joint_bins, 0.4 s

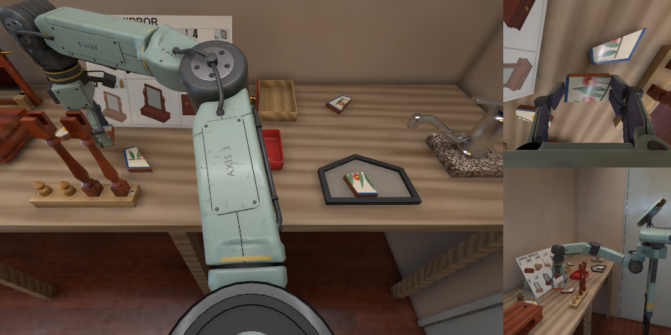R joints -2 110 -93 69 -71 94 143, 706 381 80, 0 0 -100, -94 -33 0, 74. Torso joints 609. Base. Head 0 49. Camera 234 0 476, 66 0 -75, 0 -100 0

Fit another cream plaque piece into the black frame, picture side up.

179 130 146 184 131 126 81 138 128 128 128 128 128 128
